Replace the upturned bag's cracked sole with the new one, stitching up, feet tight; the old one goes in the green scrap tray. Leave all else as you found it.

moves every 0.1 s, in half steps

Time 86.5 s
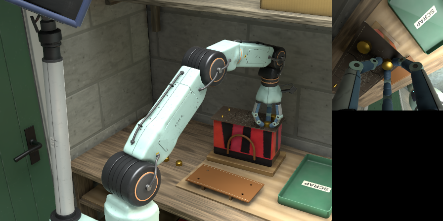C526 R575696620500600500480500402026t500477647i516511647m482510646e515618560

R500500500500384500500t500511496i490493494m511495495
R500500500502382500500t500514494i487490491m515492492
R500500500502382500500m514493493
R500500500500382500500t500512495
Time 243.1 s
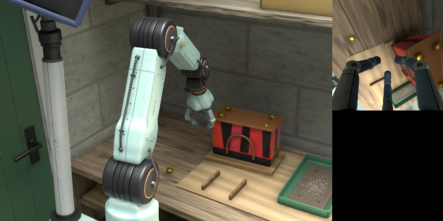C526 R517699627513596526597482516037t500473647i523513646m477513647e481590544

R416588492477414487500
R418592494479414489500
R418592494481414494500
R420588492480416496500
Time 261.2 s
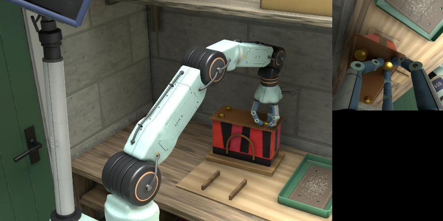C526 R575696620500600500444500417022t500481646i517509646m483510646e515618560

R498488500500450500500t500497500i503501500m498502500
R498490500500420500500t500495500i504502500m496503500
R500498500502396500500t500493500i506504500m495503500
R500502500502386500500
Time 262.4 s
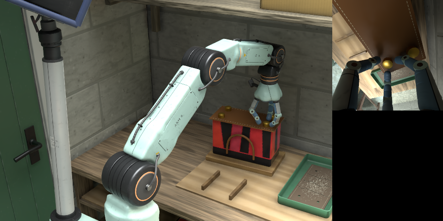C526 R575695620500600500599500515037t500473647i524513646m477513646e515617560

R500500500500384500500
R500500500500384500500
R500500500500382500500
R500500500502382500500
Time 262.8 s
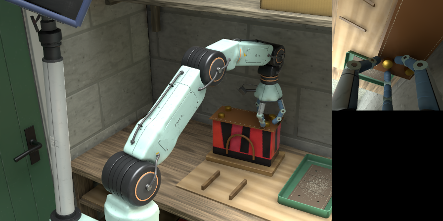C526 R575694620500600499552501586037t500473647i524513646m477513646e514618560

R500500500502384500500
R500500500500384498500
R500500500500382498500
R500500500500382500500
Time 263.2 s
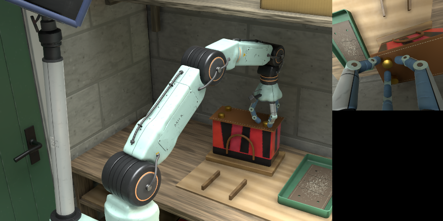C526 R575695620500600500467500594037t500473647i524513646m477513646e514617560

R500500500500384500500
R500500500500382500500
R500500500500384500500
R500500500502384500500
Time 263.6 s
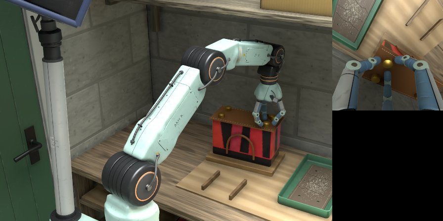C526 R575695620500600500407500536037t500473647i524513646m477513646e514617560

R500502500502382500500
R500506500500382500500
R500512500500390500500
R500510500500430500500
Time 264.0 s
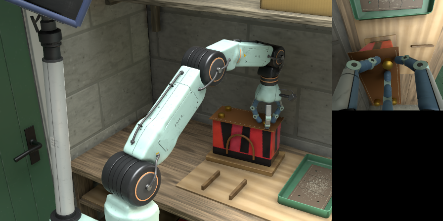C526 R575696620500600500412500453037t500473647i524513646m477513646e515618560

hold
hold
hold
Rt500511500i490495500m510495500
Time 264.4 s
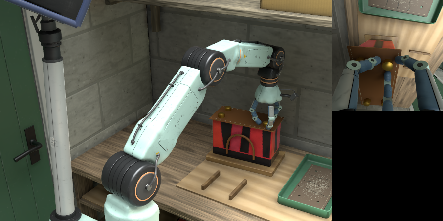C526 R575696620500600500417500444037t500474647i524513646m477513646e515618560

hold
R500500500500502500500t500503500i497499500m502499500
R500500500500506500500t500505497i494497497m506496496
R500500500500518500500t500510494i489493493m512492492
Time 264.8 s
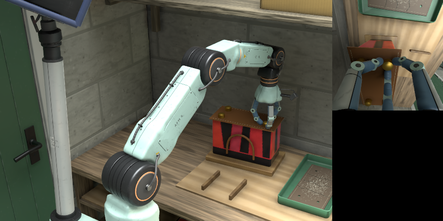C526 R575696620500600500415500447023t500481646i517510646m483510646e515618560

R500500500500536500500t500513494i485491492m516490492
R500498500500570500500m514491493
R500498500500602500500i486493493
R500498500500616500500
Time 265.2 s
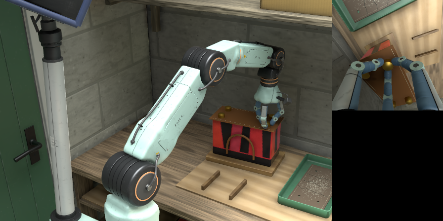C526 R575697620500600500400500503021t500482646i517509645m485510646e515618560

R500498500500616500500
R500498500498618500500
R500498500498620500500
R500498500500620500500
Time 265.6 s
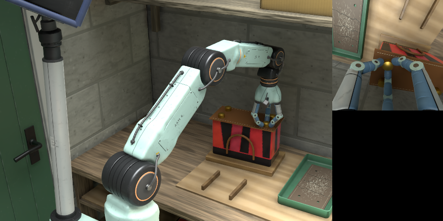C526 R575697620500600500439501579021t500482646i517509645m485510646e514618560

R500498500500618500500
R500498500500618500500i485494493m512490493
R500498500500620500500
R500498500500620502500
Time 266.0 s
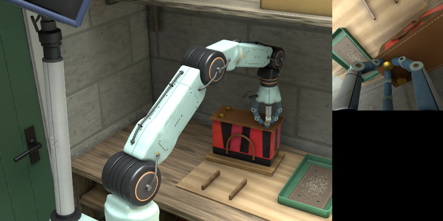C526 R575697620500600500523500597021t500482646i517509646m484509646e514618560

R500498500500618502500
R500498500500618500500
R500498500500618500500
R500498500500618500500
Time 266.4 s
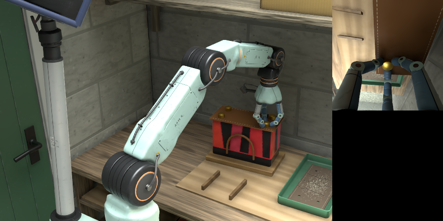C526 R575697620500600500590500544021t500482646i516509646m484509646e515618560

R500498500500620500500
R500498500500618500500
R500498500500618500500
R500498500500618500500
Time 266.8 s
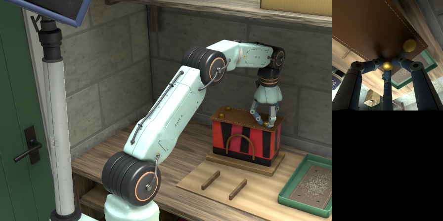C526 R575697620500600500591500459021t500481646i516509645m484509646e515618560

R500498500500618500500
R500498500500620502500
R500498500500620502500
R500498500498618500500
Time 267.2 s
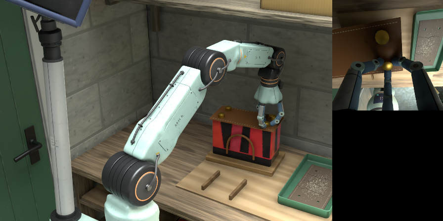C526 R575697620499600500536501407021t500481646i516509645m484510646e515618560

R500498500498618500500
R500498500500618500500m512489493
R500498500500610500500
R500498500500570500500i483497493m509486493
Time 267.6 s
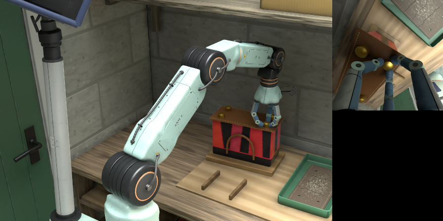C526 R575697621500600501448500415021t500482646i519505645m487513645e515617560

R500498500500528500500i482500493m508484493
Ri481502493m507483493
hold
Ri480503492m506482493
hold
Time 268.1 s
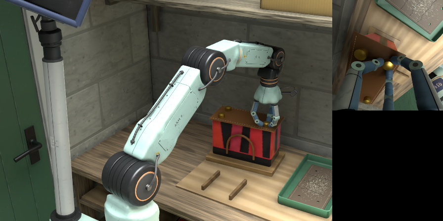C526 R575697621500600501444500417021t500482646i518506646m487512646e514617560

R502498498m506481492
hold
R500496498
Rt501511495i481502492m508481492
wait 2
Rt500506498i492499497m506493497
Rt500501500i500499500m501500500
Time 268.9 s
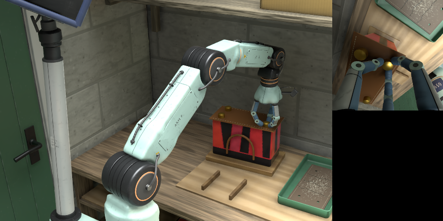C526 R575697620500600501444500417021t500482646i517507645m485511646e515617560

Rt500498500i502501500m498501500
R500498500t500496500i503503500m496501500
Rt500493500i504505500m494501500
Ri504505501m493501500
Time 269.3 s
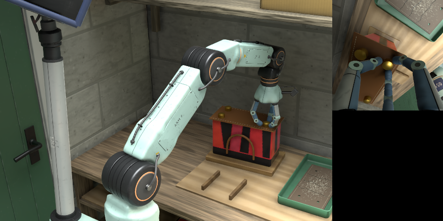C526 R575696620500600501444501417031t500476647i521510646m481513646e515617560

Rm495501500
Rm497500500
Ri500502500
R500498500i500501500
R500494500
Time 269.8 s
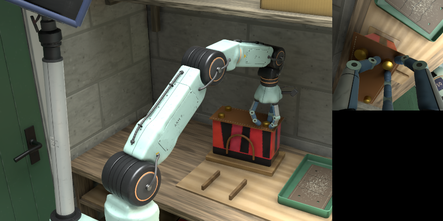C526 R575696620500600501444500417037t500473647i523513647m477514646e514617560

R500486500
R500476500
R500462500
R500460500
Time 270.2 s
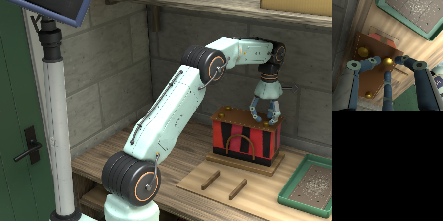C526 R575691620500600501443501417037t500473647i523513647m477513646e514616559

R500468500
R500480500
hold
hold
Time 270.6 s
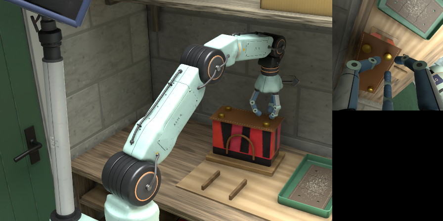C526 R575686620500600501443500418037t500473647i523513647m477513646e514616559

hold
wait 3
R502502502
hold
R500500500
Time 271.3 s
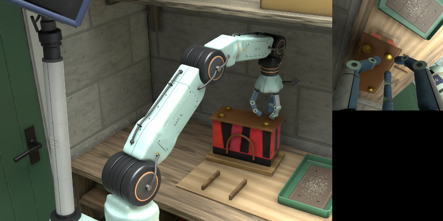C526 R575687621500600501443500418037t500473647i523513647m477513646e514616559

hold
R498498498500498500500t500494500i505503500m495503500
R491492495502484498500t500482500i516509500m484509500
R481484490505464495500t500471500i525515500m475514500
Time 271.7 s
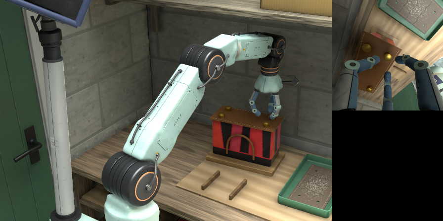C526 R574686620500600501448501415048t500467647i527516647m473516647e513614558

R466472480507436489500t500464500i532519500m468518500
R453464472510412485500t500469500i528516500m472516500
R444462465508398483500t500481499
R436468460504392482500
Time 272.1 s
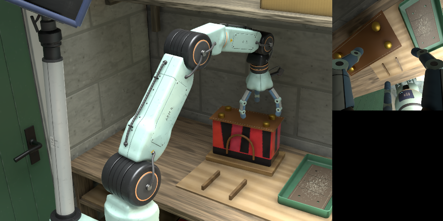C526 R565679615507599510505509401124t500429647i560535647m440535647e501599548

R431474457500388480500
R429482457496390479500
R427484457495390477500
R427484457493390475500
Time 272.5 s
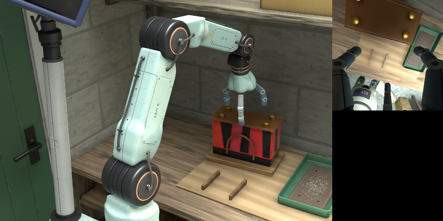C526 R552675607512598516571503430129t500427646i563536647m437536647e486587534

R427484455491390475500
R427484455491390473500
R431486457491396473500
R436488462489406475500
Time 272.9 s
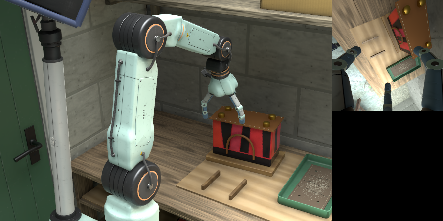C526 R534671596518596523597479514129t500427646i563536647m437536647e472581519

R451490472490428481500
R468492482494452485500
R485498490497476494500
R496500498
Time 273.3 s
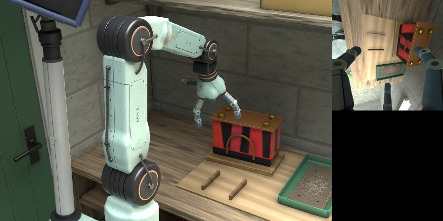C526 R527669592520595526581470549129t500427646i563536647m437536647e465580511

hold
hold
hold
hold
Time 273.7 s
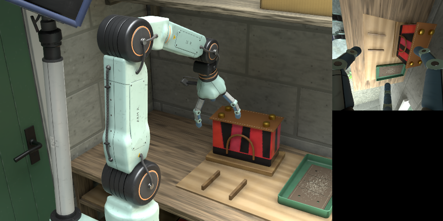C526 R527669592519595526581470551129t500427646i563536647m437536647e465580511

hold
hold
hold
hold
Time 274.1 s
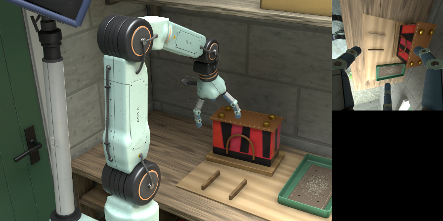C526 R527669592519595526581470551129t500427646i563536647m437536647e465580511

hold
hold
hold
hold
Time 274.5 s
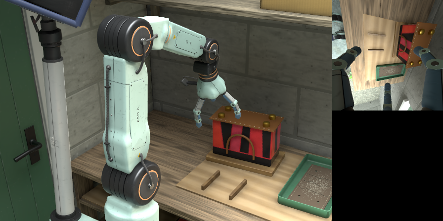C526 R527669592519595526581470550129t500427646i563536647m437536647e465580511

done
